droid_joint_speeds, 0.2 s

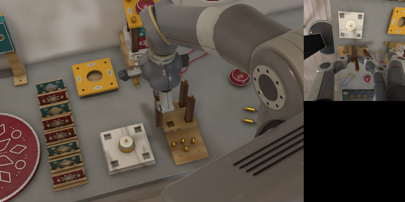R joints -8 3 -9 125 -16 58 -3, 466 -7 1023, 4 -1 -100, 97 -23 4, 12, tips 0 -19 175, 30 100 175, 0 16 178, -30 101 174. Torso joints 740. Base. Camera -81 334 1931, 50 -29 -82, -49 -87 1

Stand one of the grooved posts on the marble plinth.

[-0.33, -0.13, 0.31, 0.10, -0.07, 0.04, 0.66, 1.00, 0.000, 0.000, 0.000, 0.000, 0.000, 0.000, 0.000, 0.000, 0.000, 0.000, 0.000, 0.000, 0.000, 0.000, 0.000, 0.00]
